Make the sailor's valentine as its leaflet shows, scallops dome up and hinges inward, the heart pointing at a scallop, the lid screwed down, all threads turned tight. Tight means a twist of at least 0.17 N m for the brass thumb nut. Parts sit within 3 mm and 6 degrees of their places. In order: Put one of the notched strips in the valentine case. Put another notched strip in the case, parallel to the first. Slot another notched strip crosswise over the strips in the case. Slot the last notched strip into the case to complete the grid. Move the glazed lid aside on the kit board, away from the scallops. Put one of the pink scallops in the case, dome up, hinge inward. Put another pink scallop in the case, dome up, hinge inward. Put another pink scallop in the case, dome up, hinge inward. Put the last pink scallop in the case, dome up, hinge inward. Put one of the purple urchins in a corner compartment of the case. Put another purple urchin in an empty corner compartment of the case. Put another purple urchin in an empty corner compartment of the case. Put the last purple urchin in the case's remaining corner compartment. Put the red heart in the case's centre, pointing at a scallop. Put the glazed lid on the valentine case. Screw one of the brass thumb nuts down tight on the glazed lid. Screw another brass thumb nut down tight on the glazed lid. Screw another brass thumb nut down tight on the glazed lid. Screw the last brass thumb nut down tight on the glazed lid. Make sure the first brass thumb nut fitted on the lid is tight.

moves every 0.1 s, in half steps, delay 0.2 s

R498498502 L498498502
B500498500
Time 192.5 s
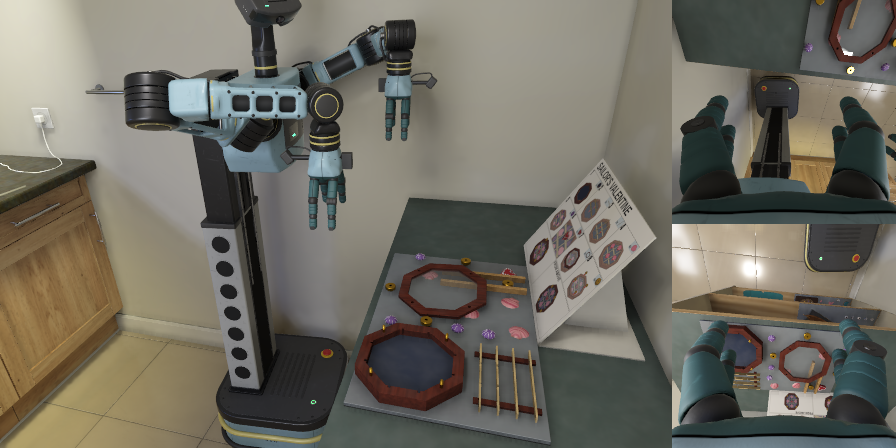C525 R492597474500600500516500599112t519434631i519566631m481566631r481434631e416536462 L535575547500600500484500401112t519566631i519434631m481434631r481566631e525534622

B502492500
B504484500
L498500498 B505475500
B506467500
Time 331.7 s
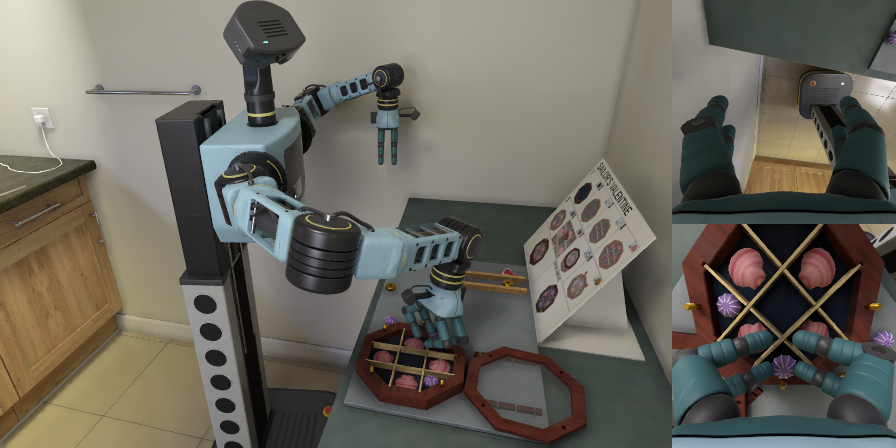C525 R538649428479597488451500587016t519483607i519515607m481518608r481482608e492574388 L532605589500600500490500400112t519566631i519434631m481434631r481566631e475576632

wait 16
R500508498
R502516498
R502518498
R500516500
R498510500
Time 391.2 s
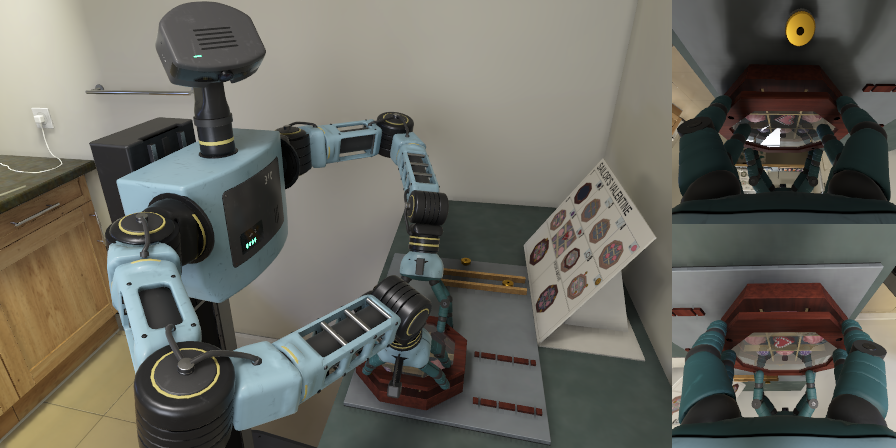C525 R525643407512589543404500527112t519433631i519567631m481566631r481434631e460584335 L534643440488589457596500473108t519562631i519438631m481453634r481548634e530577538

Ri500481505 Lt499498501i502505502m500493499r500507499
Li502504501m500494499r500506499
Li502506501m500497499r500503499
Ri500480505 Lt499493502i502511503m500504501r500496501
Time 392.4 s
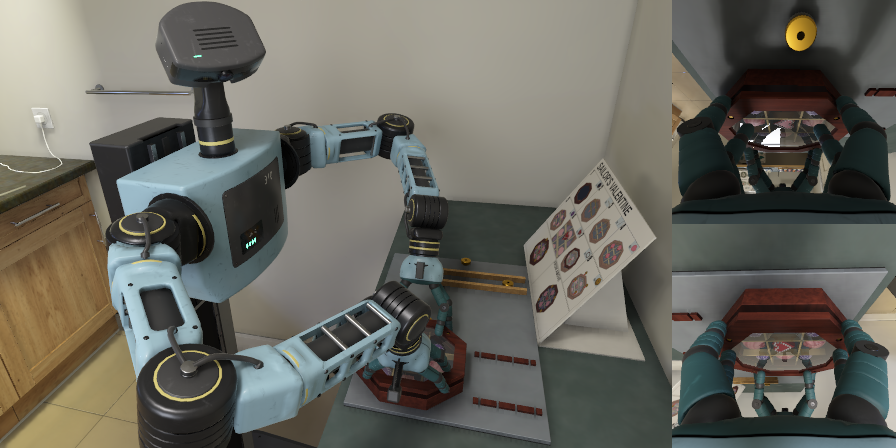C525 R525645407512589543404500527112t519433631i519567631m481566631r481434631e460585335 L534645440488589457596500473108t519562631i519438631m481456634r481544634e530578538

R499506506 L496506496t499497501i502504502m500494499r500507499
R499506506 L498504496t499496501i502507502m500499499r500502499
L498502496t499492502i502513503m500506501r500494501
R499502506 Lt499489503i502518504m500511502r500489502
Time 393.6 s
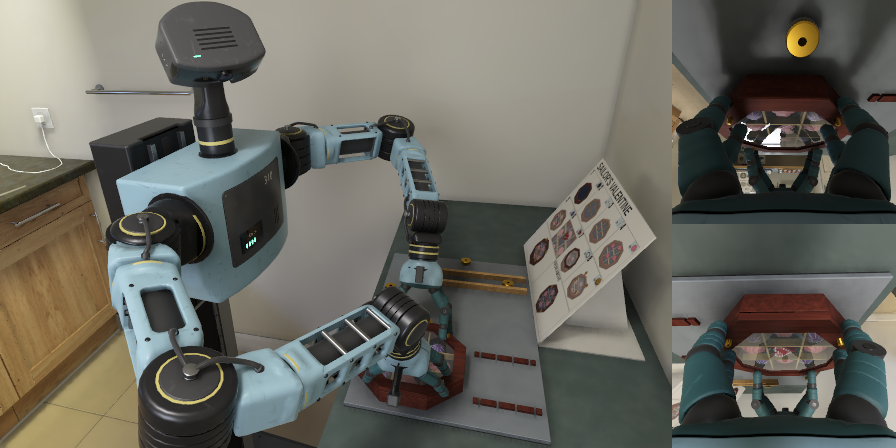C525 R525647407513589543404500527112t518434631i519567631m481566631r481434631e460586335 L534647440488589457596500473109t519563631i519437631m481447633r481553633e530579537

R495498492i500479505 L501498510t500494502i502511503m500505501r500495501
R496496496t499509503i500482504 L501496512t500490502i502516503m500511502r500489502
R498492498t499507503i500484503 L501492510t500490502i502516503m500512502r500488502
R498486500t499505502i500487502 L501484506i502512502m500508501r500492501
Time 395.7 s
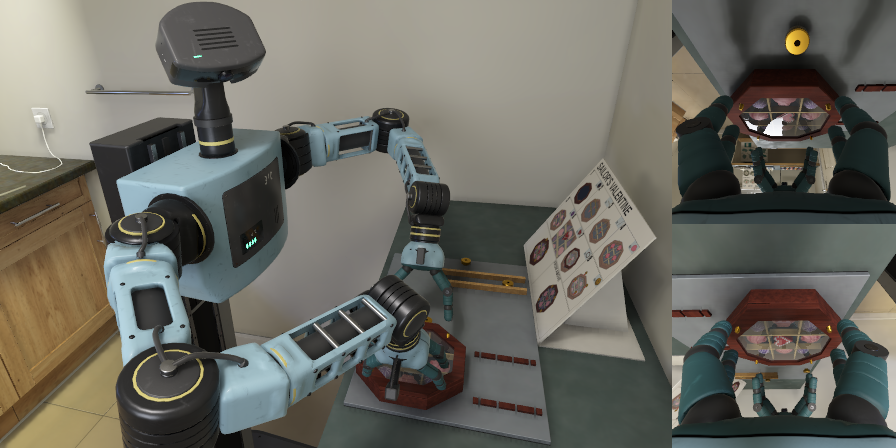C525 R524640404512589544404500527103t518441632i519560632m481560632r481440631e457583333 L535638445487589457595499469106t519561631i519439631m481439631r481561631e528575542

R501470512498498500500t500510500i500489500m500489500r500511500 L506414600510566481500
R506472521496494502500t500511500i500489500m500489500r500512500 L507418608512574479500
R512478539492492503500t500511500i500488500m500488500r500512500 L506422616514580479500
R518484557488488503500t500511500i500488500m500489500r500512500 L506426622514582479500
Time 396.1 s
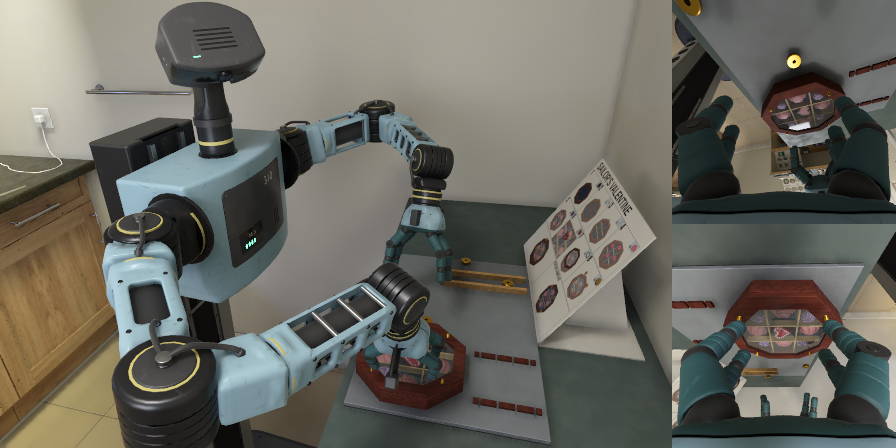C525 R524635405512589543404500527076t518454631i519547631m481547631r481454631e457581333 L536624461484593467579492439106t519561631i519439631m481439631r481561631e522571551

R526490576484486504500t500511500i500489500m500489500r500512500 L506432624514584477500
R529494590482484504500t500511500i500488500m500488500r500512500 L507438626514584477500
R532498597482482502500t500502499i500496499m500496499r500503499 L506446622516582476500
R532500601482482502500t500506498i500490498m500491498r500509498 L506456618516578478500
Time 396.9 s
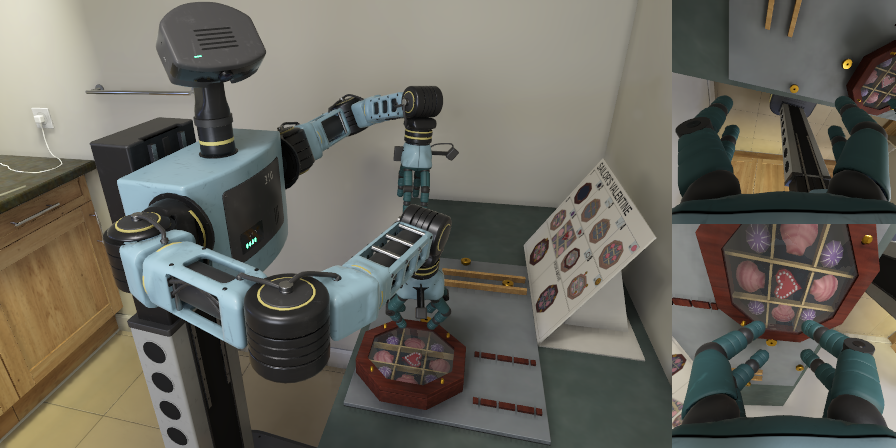C525 R533633432502596527400499508036t518473631i519526630m481527631r481474630e484577354 L538604502493600494494493400106t519561631i519439631m481439631r481561631e503572566

R529530594482482498500t500500501i500501501m500500501r500499501 L499506546509532491500
R527536586484484498500 L498504522506516495500
R521544570488486497500
R517548555490488497500m500501500
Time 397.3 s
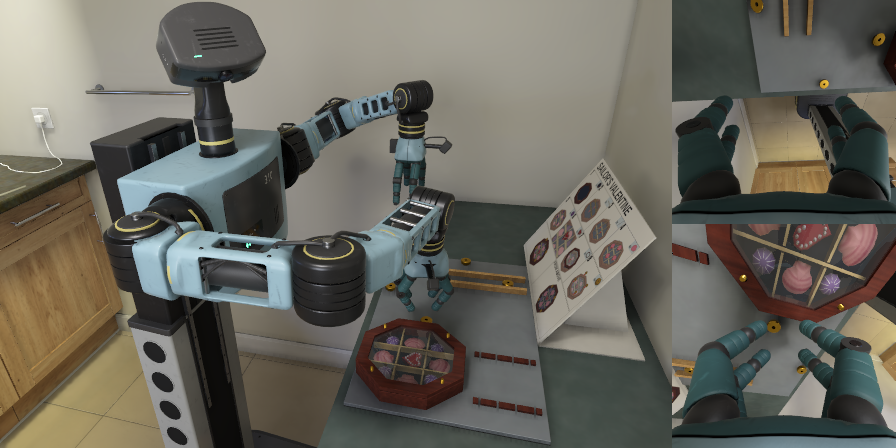C525 R538637449499599515400499497033t518475631i519524631m481525631r481476631e495576375 L539605514499600500467500406106t519561631i519439631m481439631r481561631e494574570

R512548535492492497500r500499500
R506542521
R501526510
hold
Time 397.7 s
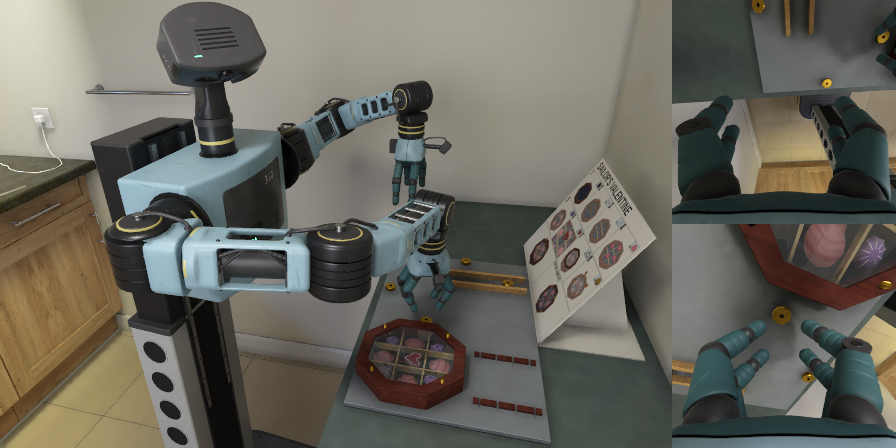C525 R541645459498600508400499491035t518474631i519525631m481526631r481475631e497579391 L539605514500600500466500406106t519561631i519439631m481439631r481561631e494575570

hold
R498500498
hold
hold
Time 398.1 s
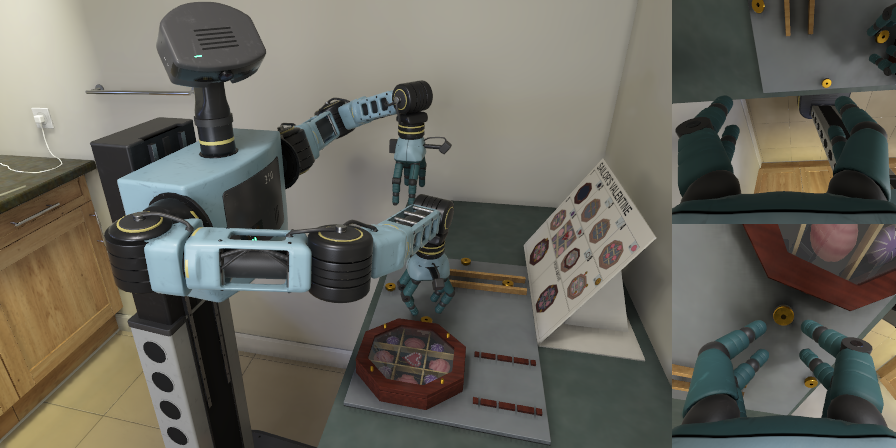C525 R541648460499600508400500490035t518474631i519525631m481526631r481474631e497581394 L539605514500600500466500406106t519561631i519439631m481439631r481561631e494575570

hold
hold
R498498496 L498498496
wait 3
R498514498 L496498498
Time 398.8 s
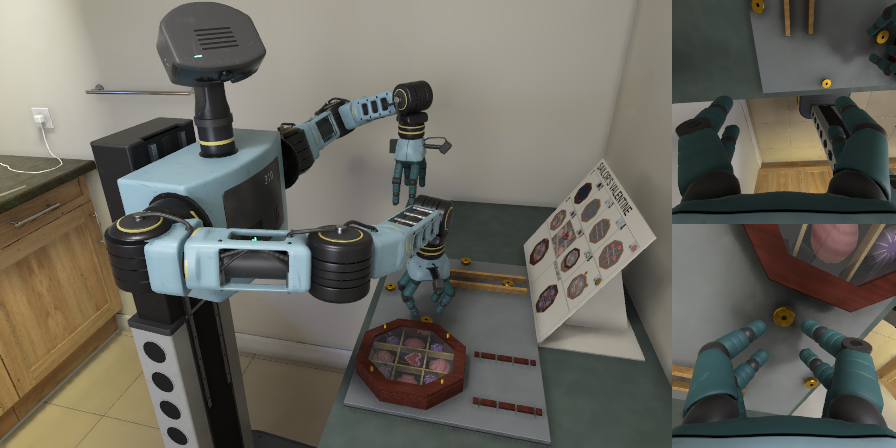C525 R541648459499600508400500490035t518474631i519525631m481526631r481474631e497581393 L539605514500600500466500406106t519561631i519439631m481439631r481561631e494574570

R496526496
R496532496
R496528498
R498520498
R498512500
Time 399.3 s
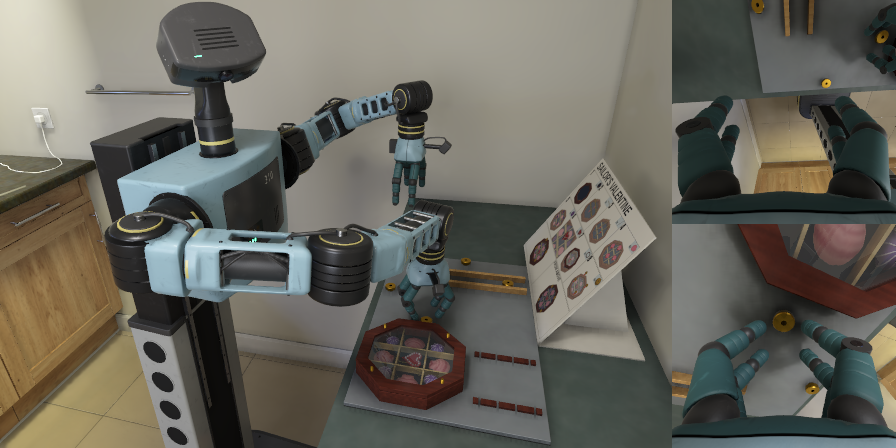C525 R541651459499600508400500490035t518474631i519525631m481526631r481474631e497583393 L539605514500600500466500406106t519561631i519439631m481439631r481561631e494574570

hold
hold
hold
Rt500506500i500494500m500489500r500511500
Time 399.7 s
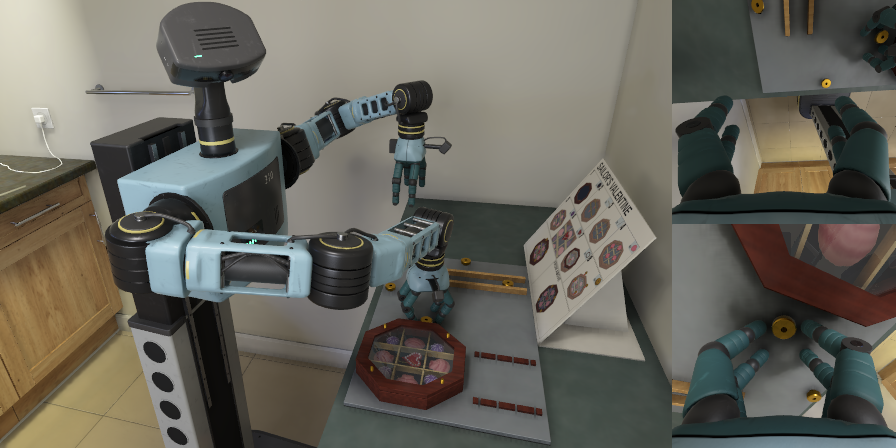C525 R541654459499600508400500491035t518474631i519525631m481526631r481474631e497584394 L539605514500600500466500406106t519561631i519439631m481439631r481561631e494574570

hold
Rt500506500i500494500m500494500r500505500
R496500498t500506500i500494500m500496500r500504500
Rt500502499i500498499r500502499
Rt500505498i500494498m500493498r500507498
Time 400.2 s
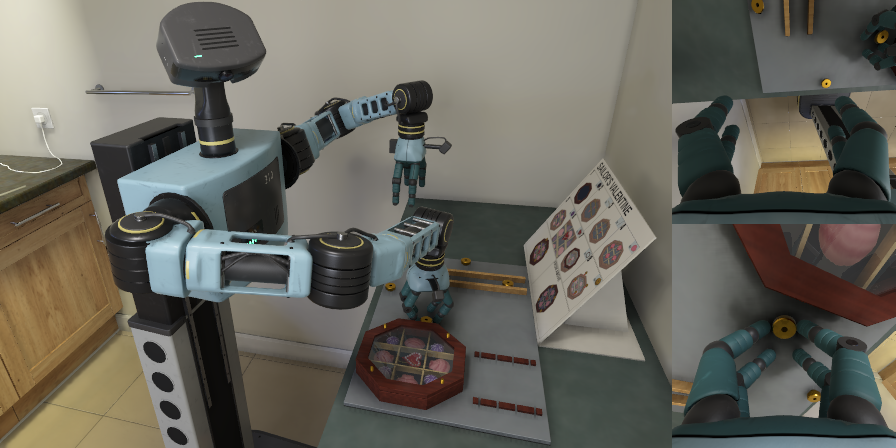C525 R541654459499600508400500490025t518479632i519520631m481517631r481483631e497584394 L539605514500600500466500406106t519561631i519439631m481439631r481561631e494574570

Rt500508497i500489496m500489496r500511496
Rt500509497i500486495m500487495r500512495
Rm500491496
Ri500486495r500505498
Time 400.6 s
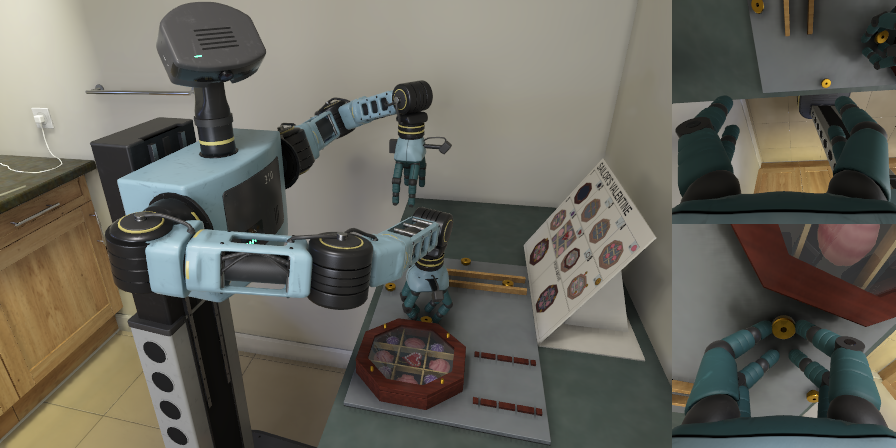C525 R541654459499600508400500490020t518482631i519518631m481511630r481489629e497584394 L539605514500600500466500406106t519561631i519439631m481439631r481561631e494574570

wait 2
R498492498
R498482498500496500500
R497464492500480500500
R495450486500456500500
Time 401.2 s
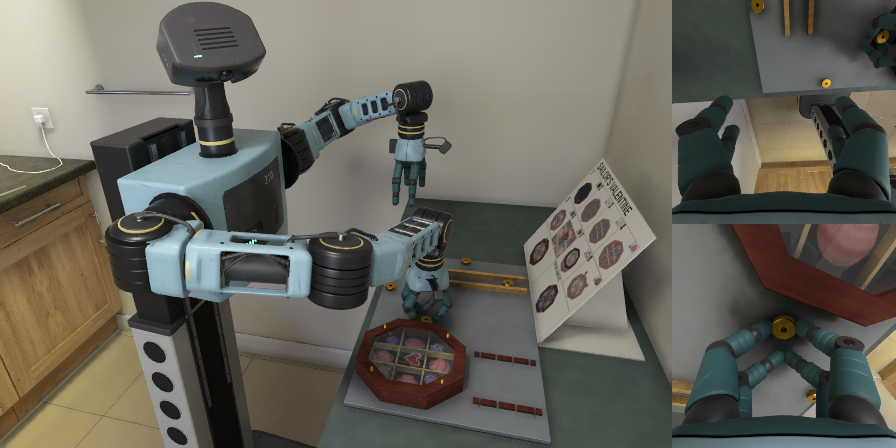C525 R541654459499600508400500490019t518482630i519518631m481506628r481493628e497584394 L539605514500600500466500406106t519561631i519439631m481439631r481561631e494574570

R492448477500424500500
R491456469500400500500
R492468463500384500500
R494478458500380500500
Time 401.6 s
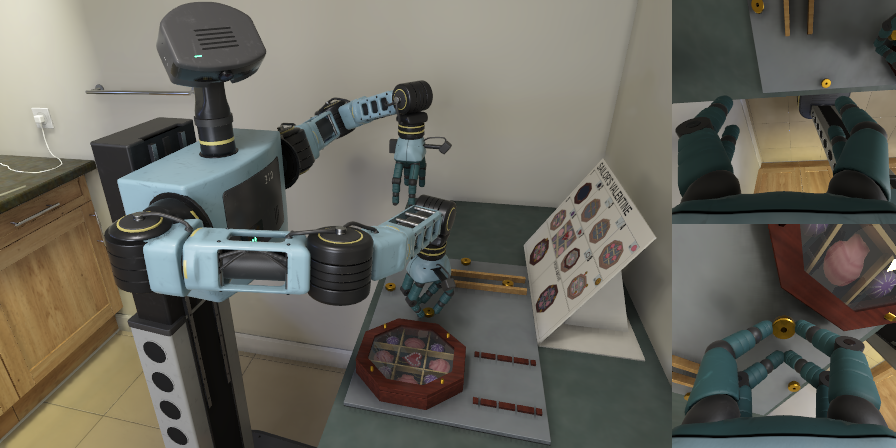C525 R541646457497600508408500462019t518482630i519518631m481506628r481493628e497581392 L539605514500600500466500406106t519561631i519439631m481439631r481561631e494574570

R495484454500378500500
R497486454500378500500
R501488454500378500500
R505490451500378500500
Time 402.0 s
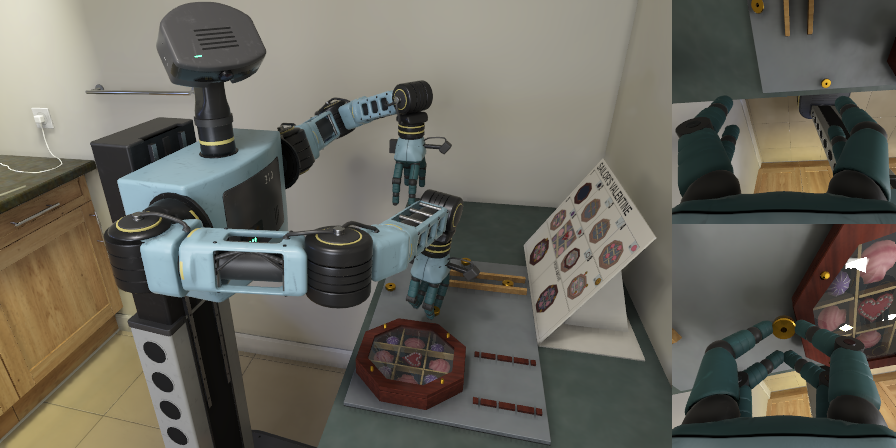C525 R540642449493600504455500410019t518482630i519518631m481506628r481493628e497579388 L539605514500600500466500406106t519561631i519439631m481439631r481561631e494574570

R509494451500376500500
R511494451500376500500
R513496452500378500500
R518496454500378500500
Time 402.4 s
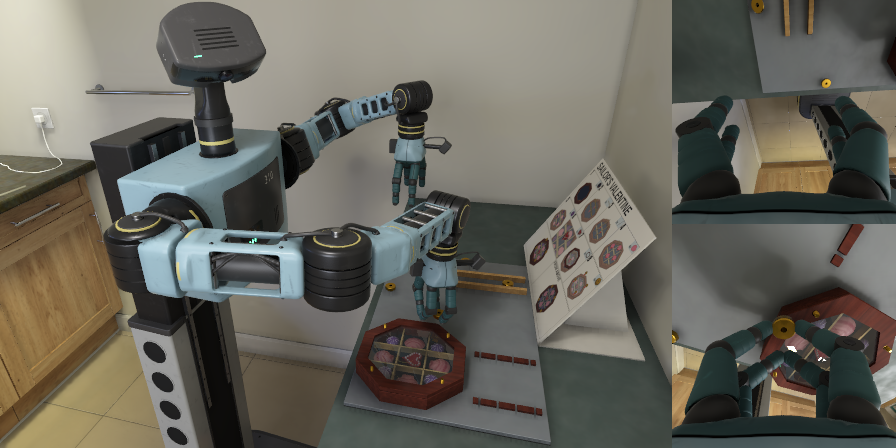C525 R542641441492600498527500404019t518482630i519518631m481506628r481493628e497578384 L539605514500600500466500406106t519561631i519439631m481439631r481561631e494575570

R520498458498378500500
R522498460498378500500
R524500463500378500500
R525500465500378500500
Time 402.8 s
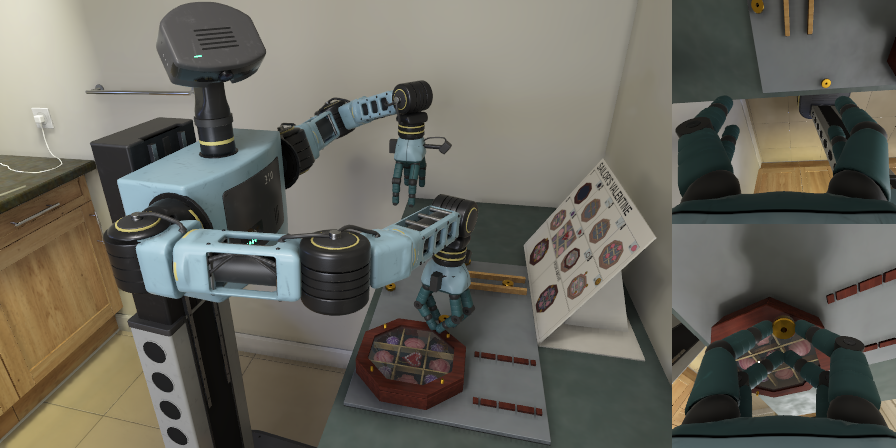C525 R546640434495600493585500447019t518482630i519518631m481506628r481493628e496577381 L539605514500600500466500406106t519561631i519439631m481439631r481561631e494575570

R525504469500380500500
R522506474500388500500
R514504482500422500500
hold
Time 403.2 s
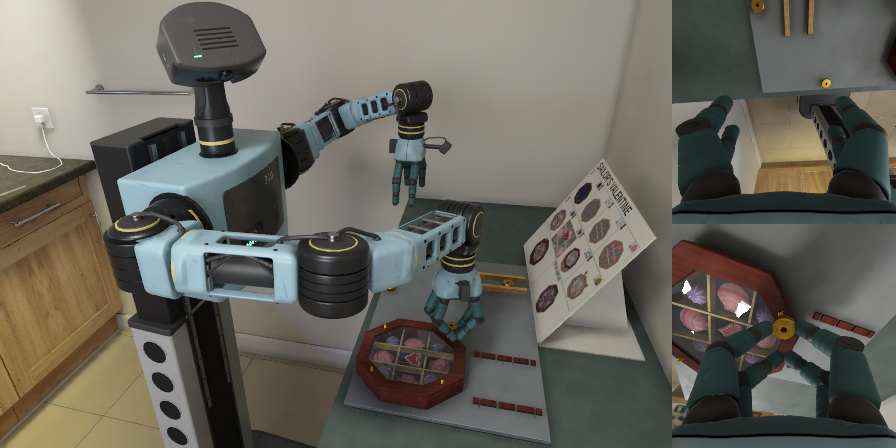C525 R551641428501600492599500516019t518482630i519518631m481506628r481493628e496576379 L539605514500600500466500406106t519561631i519439631m481439631r481561631e494575570

R500500498500488498500
hold
hold
R492498505
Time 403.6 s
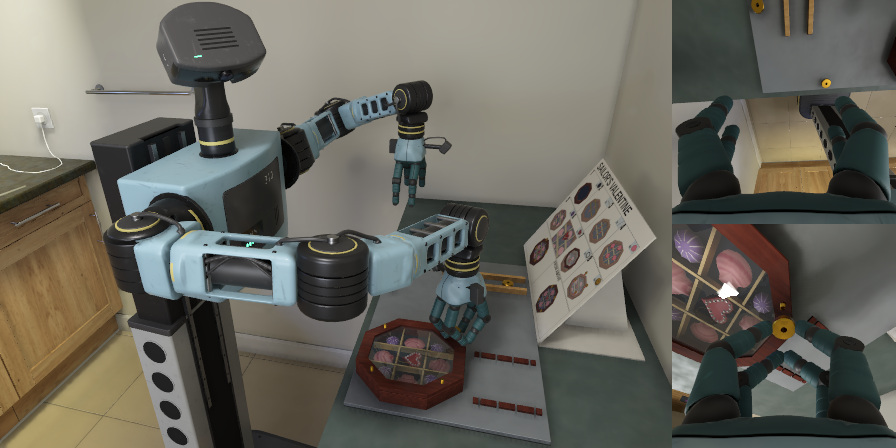C525 R552642427503600492591500541019t518482630i519518631m481506628r481493628e495577378 L539605514500600500466500406106t519561631i519439631m481439631r481561631e494575570

R489500513
R488500519
R488502519
R491502513
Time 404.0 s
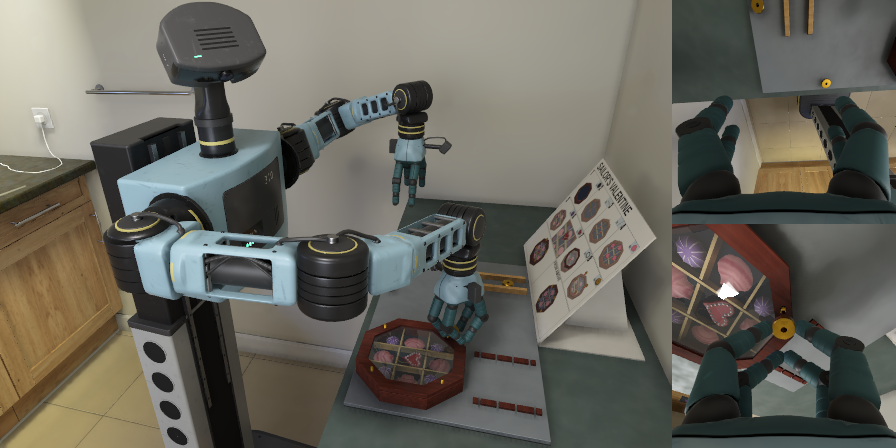C525 R551642428504600492591500541019t518482630i519518631m481506628r481493628e495577378 L539605514500600500466500406106t519561631i519439631m481439631r481561631e494575570

R493504507
R496504500
R496506498
R498506498
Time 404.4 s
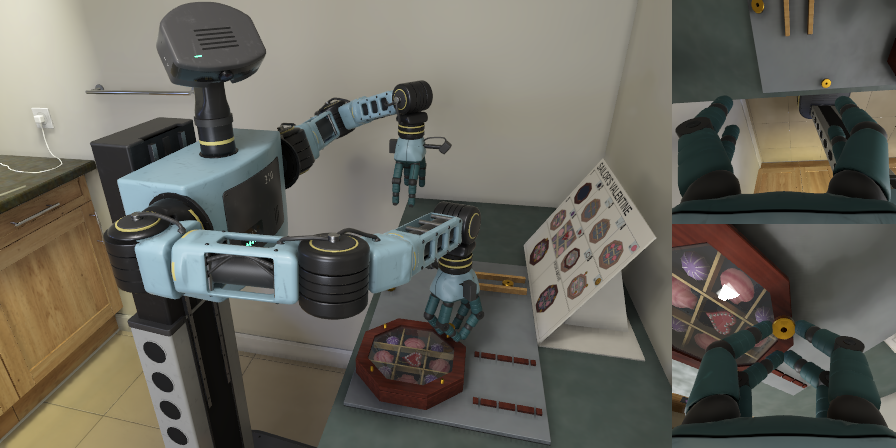C525 R550642430504600492591500541019t518482630i519518631m481506628r481493628e496577379 L539605514500600500466500406106t519561631i519439631m481439631r481561631e494575570

R498506500
R498506500
R498506498
hold
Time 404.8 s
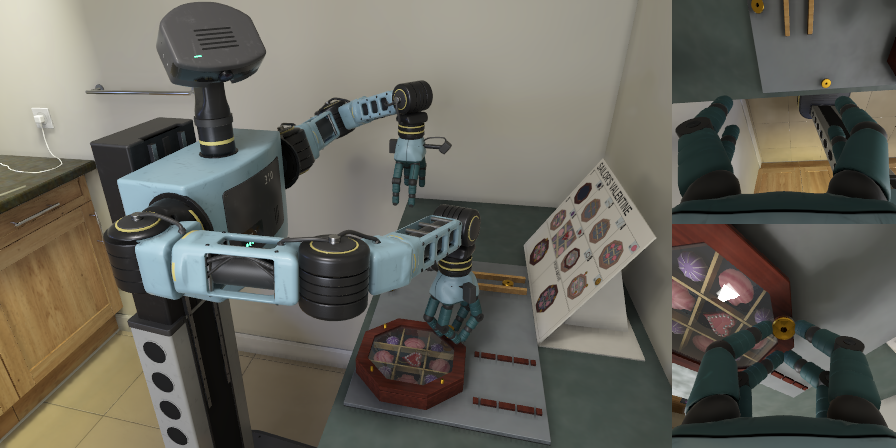C525 R550644430504600492591500541019t518482630i519518631m481506628r481493628e496578380 L539605514500600500466500406106t519561631i519439631m481439631r481561631e494575570

hold
hold
R494500501500514500500t500509497i500483493m500493497r500507497
R492500499500534500500
R488500497500572500500t500510497r500507497
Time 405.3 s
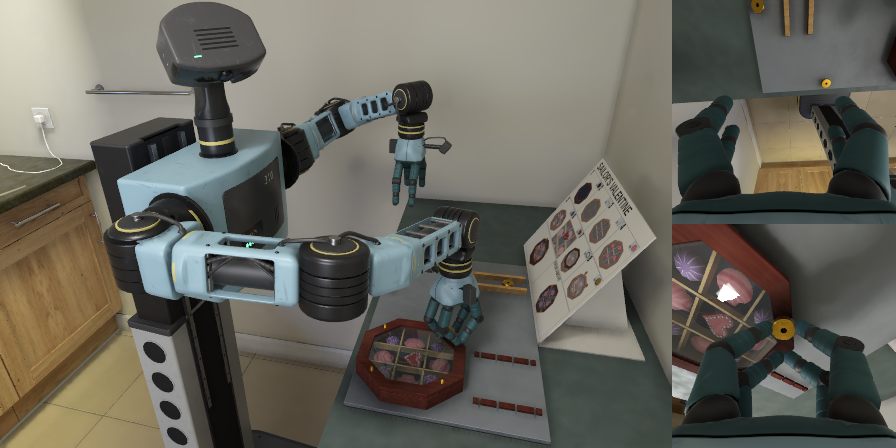C525 R550644430504600492591500541019t518482630i519518631m481506628r481493628e496578380 L539605514500600500466500406106t519561631i519439631m481439631r481561631e494575570

R482498498500606500500
R480498500500628500500
R478500504500636500500
R481500508500636500500
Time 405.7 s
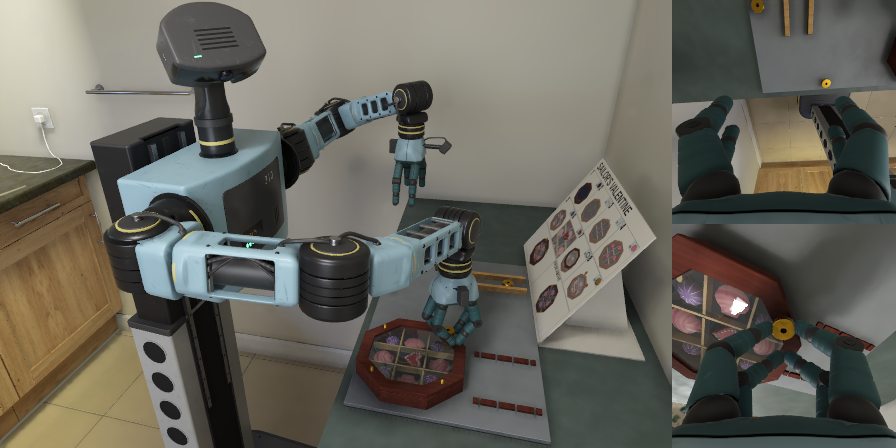C525 R549644430501600491600500507019t518482631i519517630m481506628r481494628e496578380 L539605514500600500466500406106t519561631i519439631m481439631r481561631e494575570

R481500510500636500500
R485498514500636500500
R487498515500638500500
R492500517500638500500
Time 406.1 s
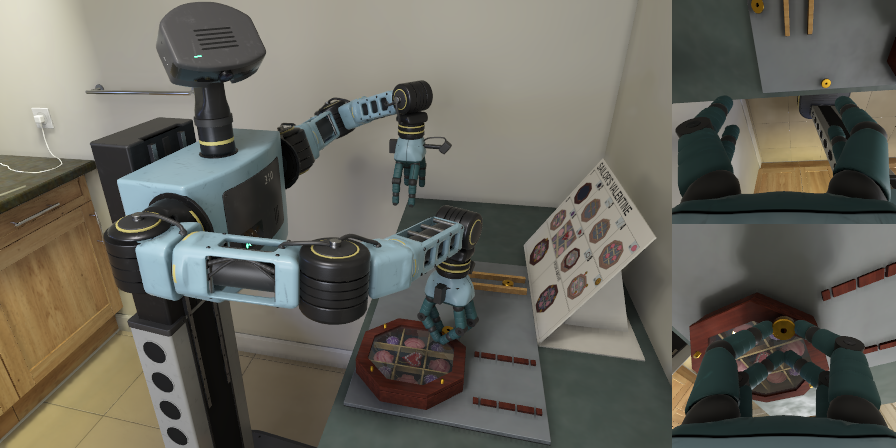C525 R546644431494600494573500432019t518482631i519517630m481506628r481494628e496579380 L539605514500600500466500406106t519561631i519439631m481439631r481561631e494575570

R496500517500638500500
R500500516500636500500
R502498516500636500500e500496498
R506500516500638500500
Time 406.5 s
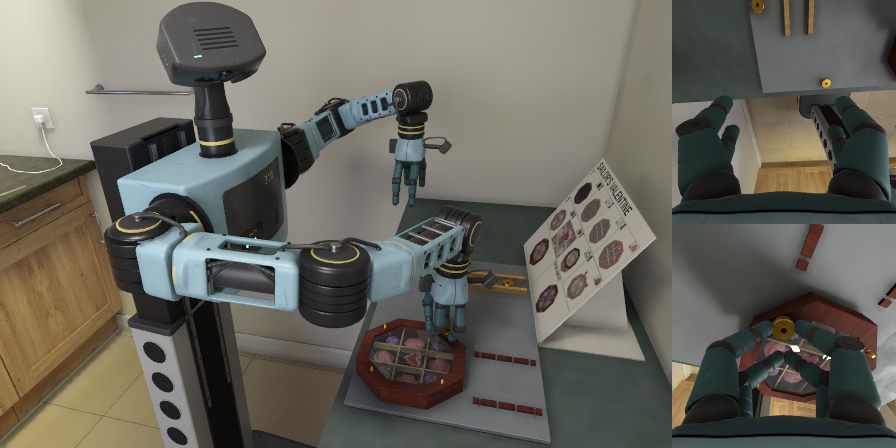C525 R544644434491600500500500400019t518482631i519517630m481506628r481494628e496580379 L539605514500600500466500406106t519561631i519439631m481439631r481561631e494575570

R507500513500638500500 L498498498
R511498509500638500500
R513498507500636500500
R514498503500636500500
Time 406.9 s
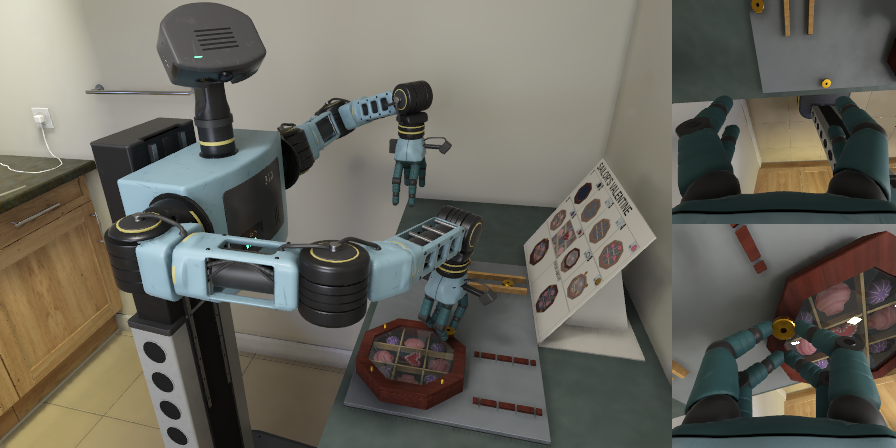C525 R546644437494600506427500432019t518482631i519517630m481506628r481494628e496580379 L539605514500600500466500406106t519561631i519439631m481439631r481561631e494575570

R514500501500638500500
R514500495500638500500
R513500493500638500500
R511498489500638500500
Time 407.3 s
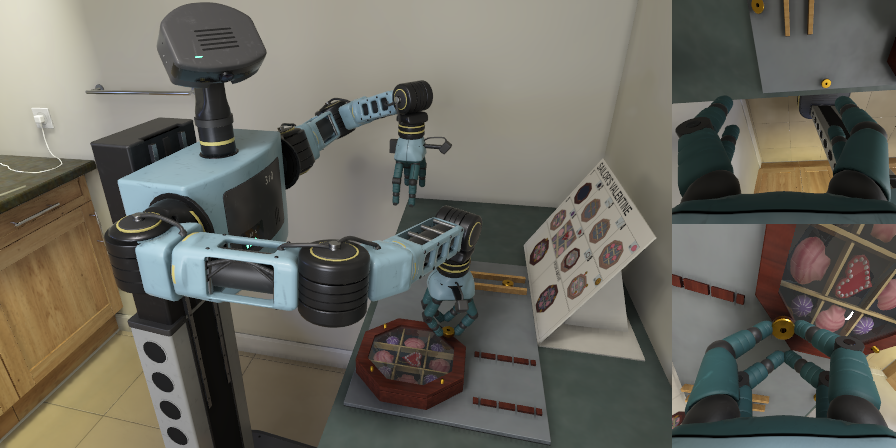C525 R549644438501600509400500507019t518482631i519517630m481506628r481494628e495579378 L539605514500600500466500406106t519561631i519439631m481439631r481561631e494575570

R509498487500638500500
R506498483500638500500
R502500482500636500500
R498498482500636500500
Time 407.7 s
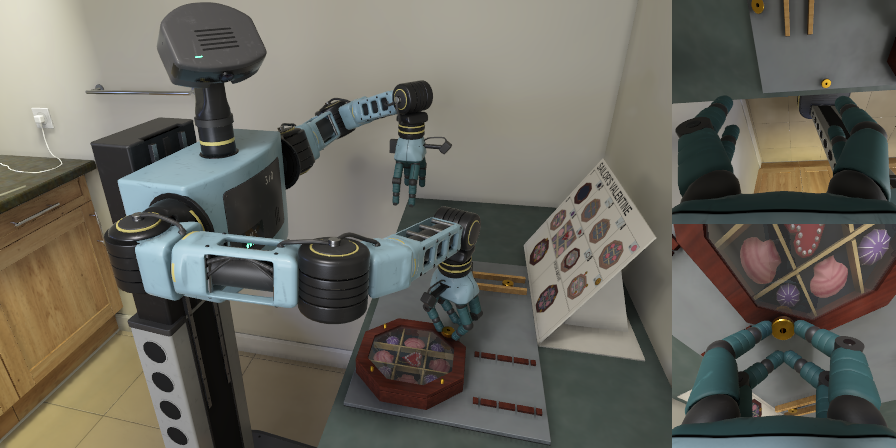C525 R552644437507600505437500578019t518482631i519517630m481506628r481494628e496578378 L539605514500600500466500406106t519561631i519439631m481439631r481561631e494575570

R496498482500630500500
R495498486500592500500
R495498492500548500500
hold
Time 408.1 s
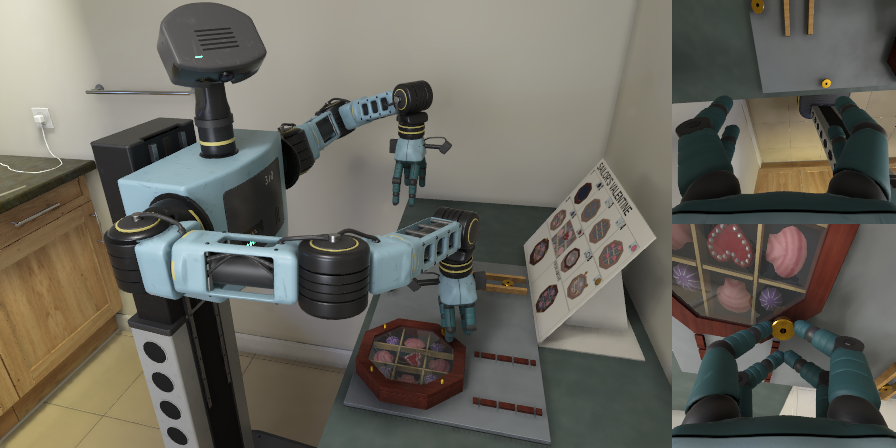C525 R553644434509600499513500599019t518482631i519517630m481506628r481494628e496577379 L539605514500600500466500406106t519561631i519439631m481439631r481561631e494575570

hold
hold
R498500500500496500500t501508498i499488496m500495498r500505498
R498500500500486500500t500503499i500496499m500498499r500502499
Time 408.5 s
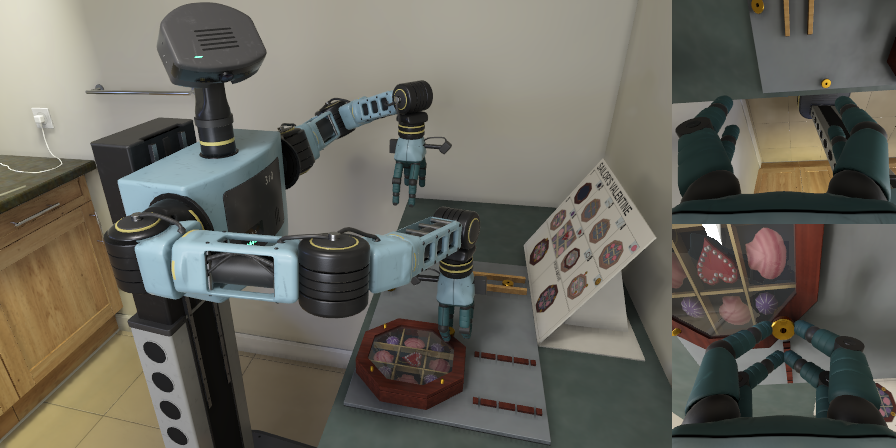C525 R553644433508600497534500594019t518482631i519517630m481506628r481494628e496577379 L539605514500600500466500406106t519561631i519439631m481439631r481561631e494575570

R499498506500448500500t500499500i500501500m500501500r500499500
R501498512500408500500t500497500i500503500m500503500r500497500
R500500516500380500500t500495500i500505500m500505500r500495500
R496500517500370500500t500493500i500507500m500513502r500488502
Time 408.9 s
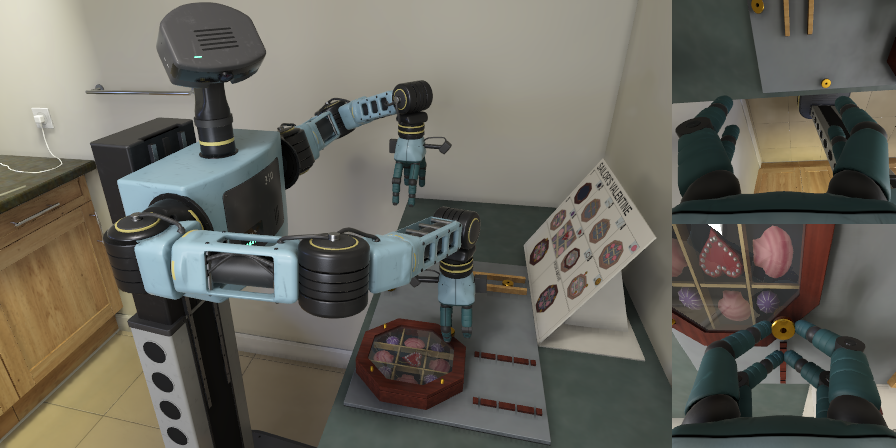C525 R553644433508600498517500598022t518481631i519519631m481507628r481493628e496577379 L539605514500600500466500406106t519561631i519439631m481439631r481561631e494575570

R490500517500368500500t500496500i500504500m500513502r500487502
R485498516500366500500t501500500m500511502r500489502
R483498514502366500500t500502500r500493502
R481498510502366500500m500504501
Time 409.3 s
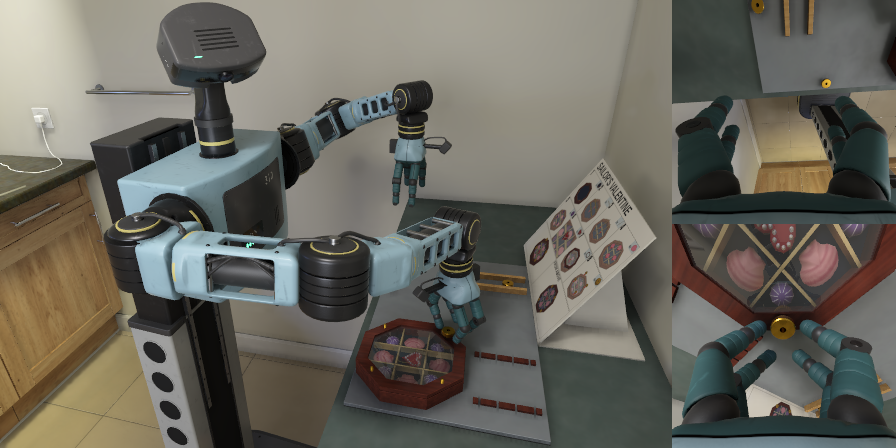C525 R552645437507600504444500583034t518474631i519524631m481519630r481481629e496578379 L539605514500600500466500406106t519561631i519439631m481439631r481561631e494575570

R480498506502366500500
R478498502500366500500
R478498498500366498500
R478500496500366498500
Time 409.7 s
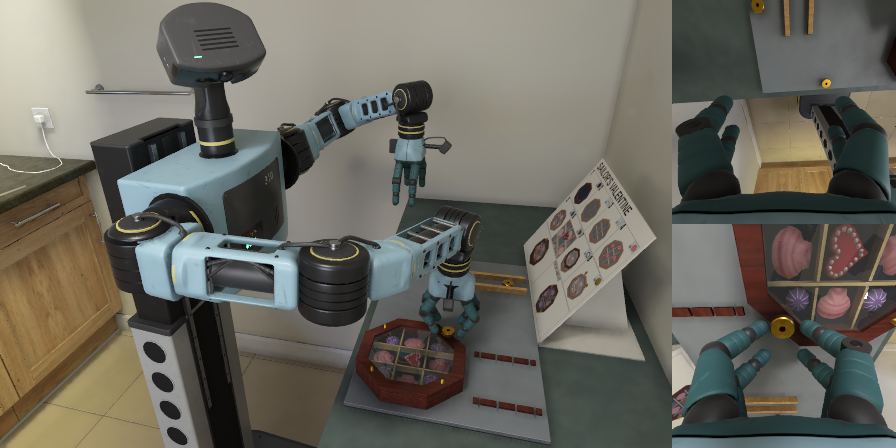C525 R549644439501600508401500517032t518476631i519524631m481524631r481477631e496579379 L539605514500600500466500406106t519561631i519439631m481439631r481561631e494575570

R479500492500366500500
R481498488500366500500
R484498483500366500500
R486498481502366500500
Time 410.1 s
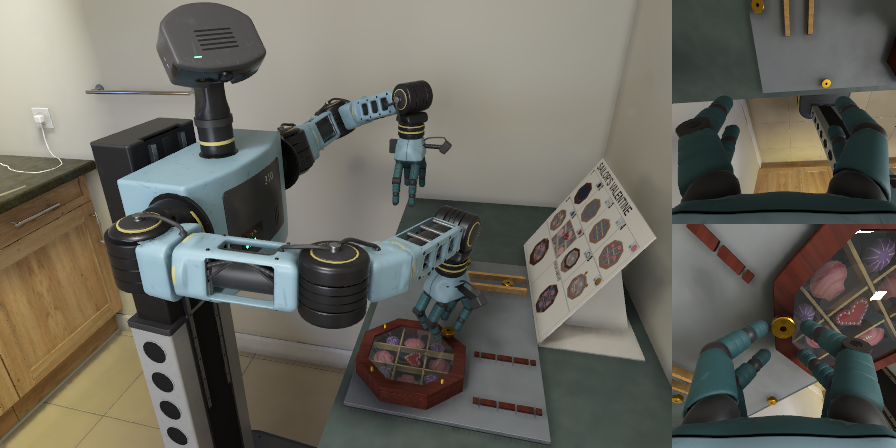C525 R546645438495600506419500441032t518476631i519524631m481524631r481476631e496580379 L539605514500600500466500406106t519561631i519439631m481439631r481561631e494575570

R490500481500366500500
R494498480500366500500
R498498480500366500500
R502498480500366500500
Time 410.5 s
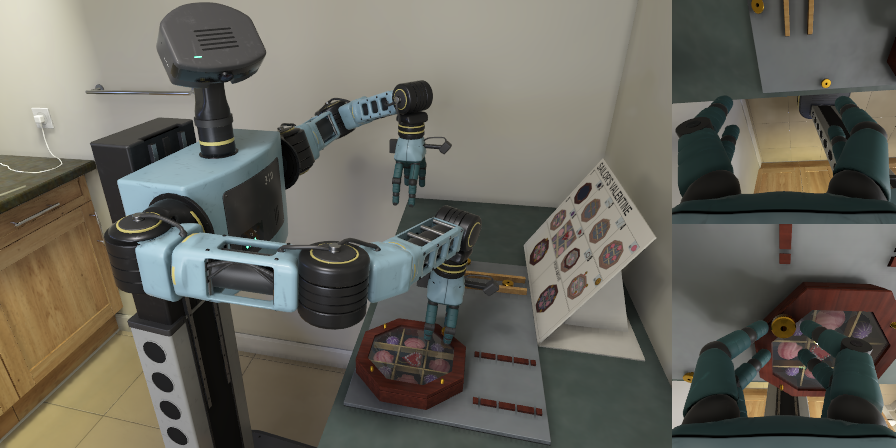C525 R544645435492600501487500401032t518476631i519524631m481524631r481476631e495580379 L539605514500600500466500406106t519561631i519439631m481439631r481561631e494575570

R506500479500366500500
R510500481500366500500
R513500485500366500500
R515498488500366500500
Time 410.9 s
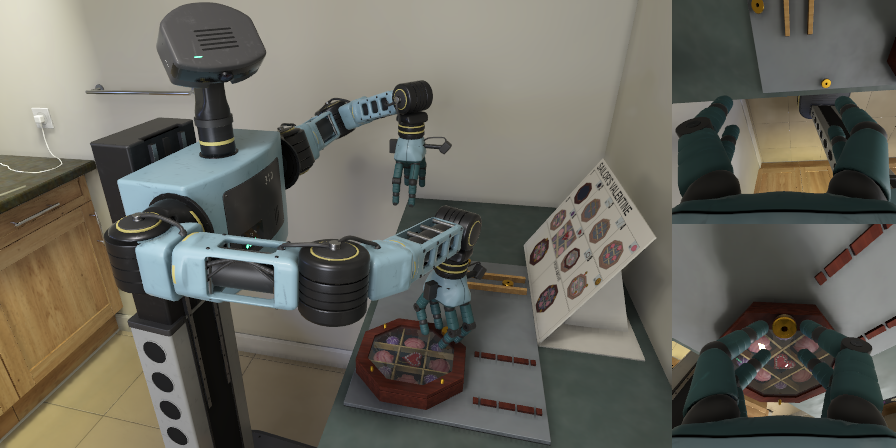C525 R545645431493600495562500422032t518476631i519524631m481524631r481476631e496579379 L539605514500600500466500406106t519561631i519439631m481439631r481561631e494575570

R516498494500366500500
R516498496500366500500
R516498500500366500500
R516498502500374500500
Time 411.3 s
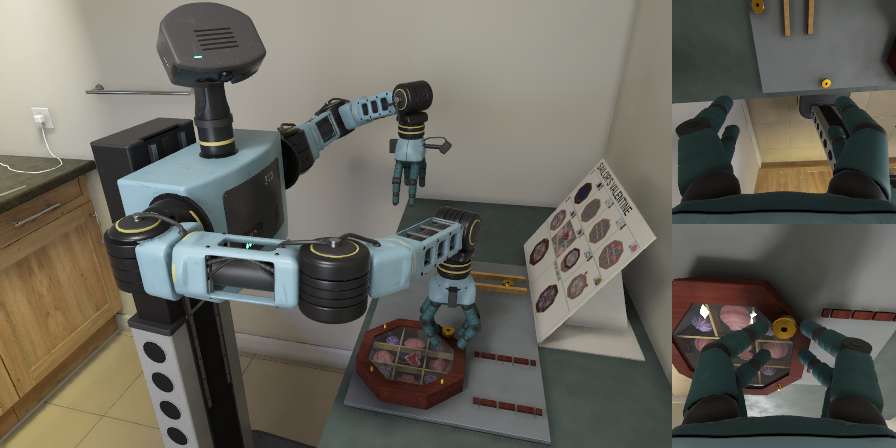C525 R548645430499600492600500490032t518476631i519524631m481524631r481476631e496579379 L539605514500600500466500406106t519561631i519439631m481439631r481561631e494575570

R510498503500412500500
R504500502500454500500
hold
hold
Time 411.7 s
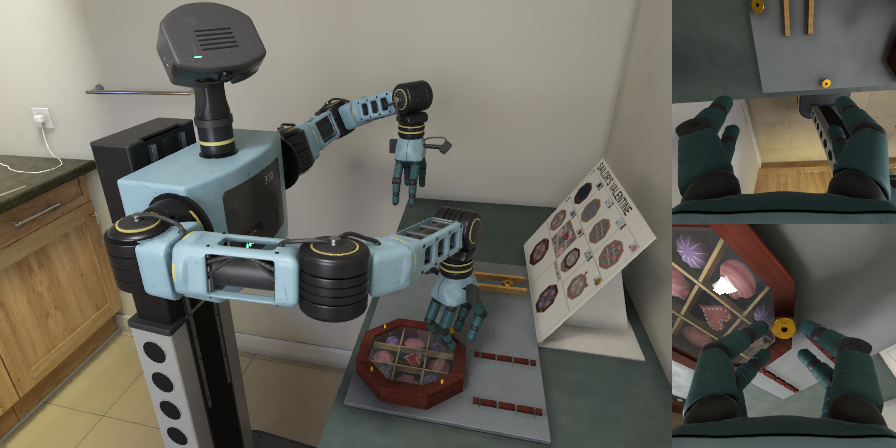C525 R551644430504600493584501554032t518476631i519524631m481524631r481476631e496578380 L539605514500600500466500406106t519561631i519439631m481439631r481561631e494575570

hold
Rt500505500i500495500m500495500r500505500
R496498498500504500500i500490500
R496498496500506500500t500505500m500495500r500505500
R496498496500508498500t500505500i500495500m500495500r500505500
